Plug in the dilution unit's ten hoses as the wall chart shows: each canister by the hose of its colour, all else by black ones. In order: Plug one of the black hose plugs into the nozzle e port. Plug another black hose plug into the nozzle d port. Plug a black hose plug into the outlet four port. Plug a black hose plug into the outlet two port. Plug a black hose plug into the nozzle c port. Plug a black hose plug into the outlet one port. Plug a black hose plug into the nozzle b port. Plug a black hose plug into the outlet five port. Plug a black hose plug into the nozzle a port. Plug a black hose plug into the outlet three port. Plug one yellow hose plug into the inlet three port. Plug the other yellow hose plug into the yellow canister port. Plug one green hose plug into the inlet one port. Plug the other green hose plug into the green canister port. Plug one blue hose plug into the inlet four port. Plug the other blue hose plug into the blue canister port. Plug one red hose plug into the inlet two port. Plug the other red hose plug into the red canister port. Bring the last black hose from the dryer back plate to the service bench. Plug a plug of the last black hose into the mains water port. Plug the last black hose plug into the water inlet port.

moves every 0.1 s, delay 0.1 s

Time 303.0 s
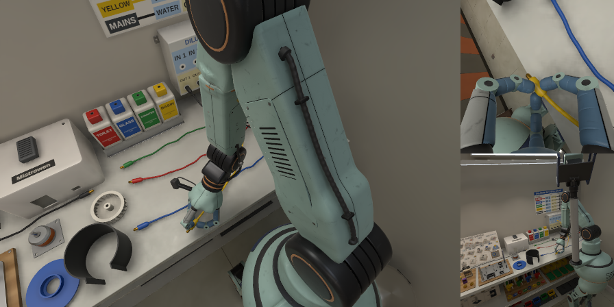C558 R473662293461579453550561561012t500487630i514505632m486506632e504527315 E468558

hold
hold
hold
Ri490499494
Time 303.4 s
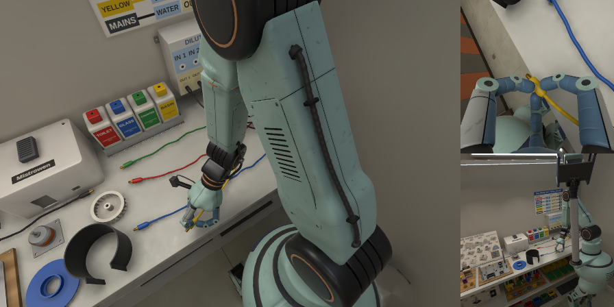C558 R473660293461579453550562561013t500487630i514505632m486506632e506524313 E468558

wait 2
Rt500499501i491500495m509499495
R500498501500499500500
R498486506503497501500
R495473513506495503500t500499501m509499494
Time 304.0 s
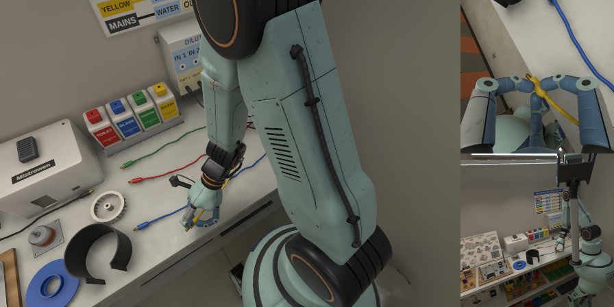C558 R473659293461579452549561562013t500487631i514506632m486506632e506524313 E468558

R492465523508492503500
R490463532510491502500m510499494
R487463539513490501500t500501500i490498494m511498493
R486465541514490499500t500502499i489498493m512498492
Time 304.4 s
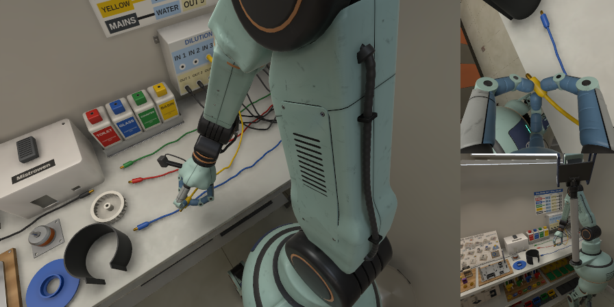C558 R468641308464585462536551578014t500486631i513506632m486506632e517512299 E468558

R486466541514491497500i488498493
R485465541516492496500
R485465541517493495500
R485465542517493494500
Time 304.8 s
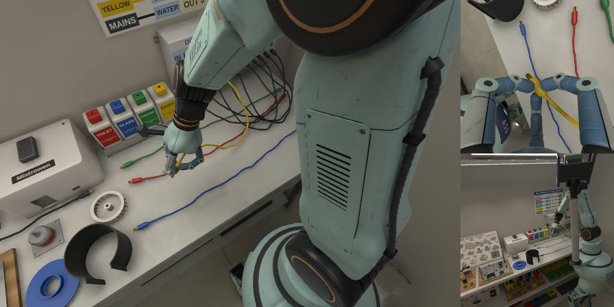C558 R463628324472593476529532590013t500487631i513506632m486506632e521509293 E468558

R485466542517495493500t500501500
R485468544518497493500i488497492
R484475545518498492500
R483481548518500491500m513498492
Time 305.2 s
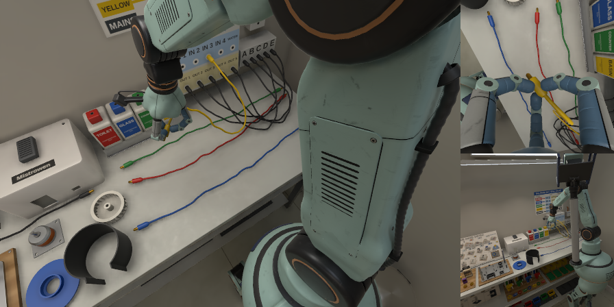C558 R457613344482598499524505597013t500487630i513507632m486506632e521508290 E468558

R482488551518501490500
R482494552518502490500t500500501
R481498553518504490500
R481500552519504491500
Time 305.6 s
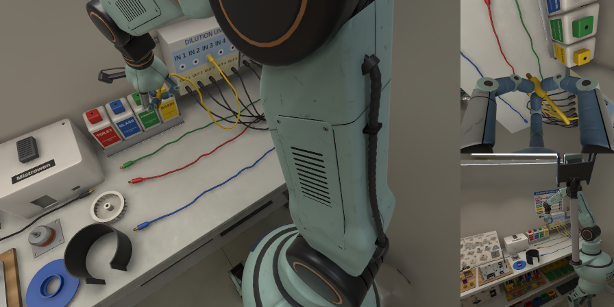C558 R449608367497597525525476594013t500487631i513507632m486506632e512513296 E468558

R481501553520504492500
R482502551520505492500
R484508545518504493500
R487515537516503494500
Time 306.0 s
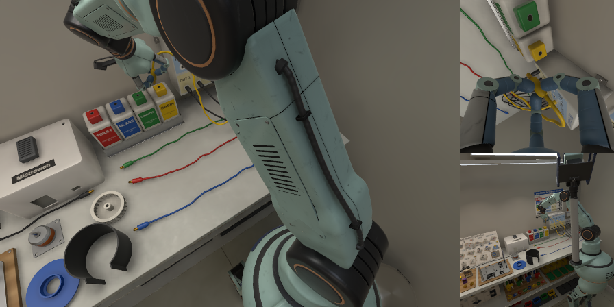C558 R442607390512586550527449581013t500487631i513507632m486506632e499523305 E468558

R491521525512502494500
R495524513508501494500m513499491
R498521505
R500517501t500498501i491499495m510500494
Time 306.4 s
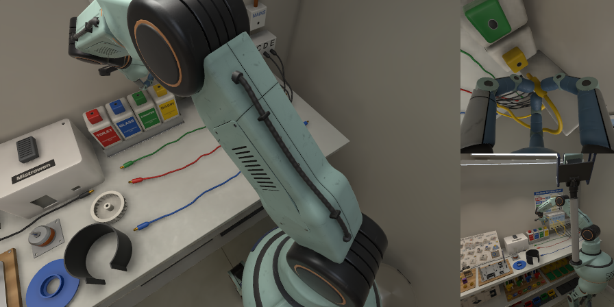C558 R438615400520576562525435572013t500487631i513507632m486506632e489534311 E468558

R501510500
Ri490499494
Rm510499494
Rt500503497i493497495m507498496
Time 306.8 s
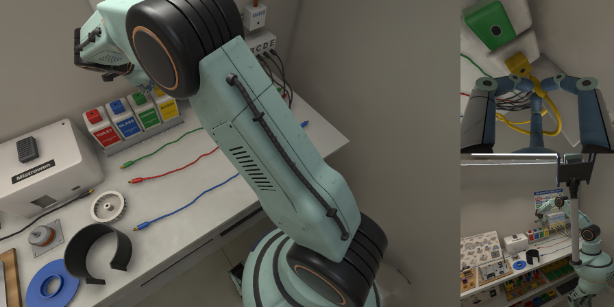C558 R438619400520576562524435572014t500485632i513507632m486506632e488536312 E468558

hold
Rt500502498i494497496m506499497
Rt500501500i493497496m508499496
Rt500500501
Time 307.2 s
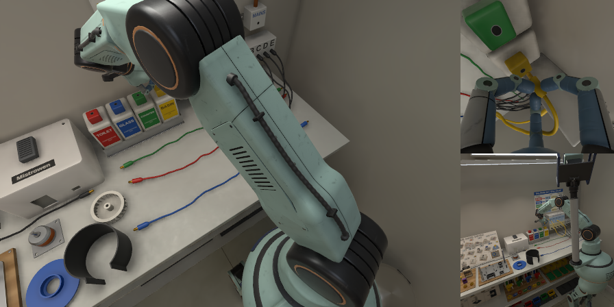C558 R438619400520576562524435572013t500487630i513507632m485505632e488536312 E468558

Rm508500496
hold
hold
hold
R500502499502500496500i492497495
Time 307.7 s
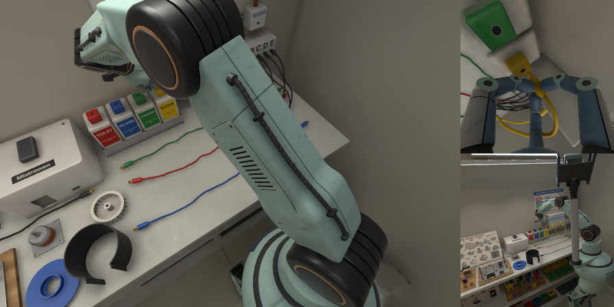C558 R438619400520576562524435572013t500487630i513506632m486505632e488536312 E468558

R500504498503499492500
R499505498503499490500m509500495
R499505498503500491500
R500505499502500495500m509501495
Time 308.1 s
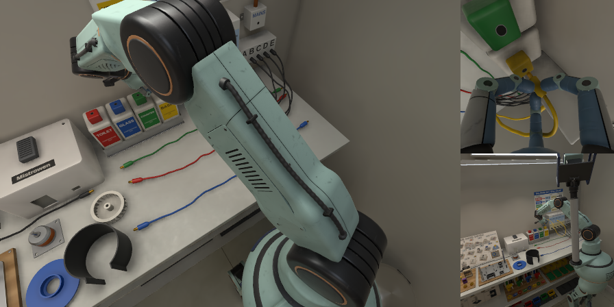C558 R438620400528570565516430569013t500487630i513506632m486505632e484540312 E468558

R501506499
R500505500499500499500
R500505500498500500500t500499501
R500503500
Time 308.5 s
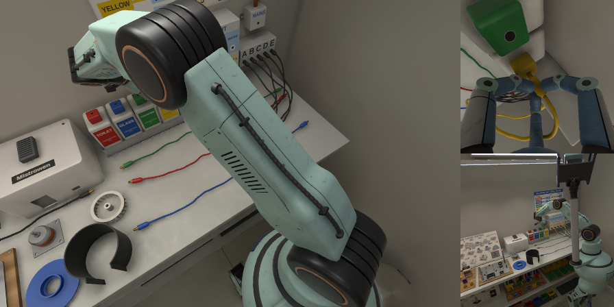C558 R438622400530569565514429569013t500487630i513506632m486505632e483541312 E468558

hold
Rt500502498m508498496
Rt500503498i491496494m509498495
Rt500504497i490495493m510497494
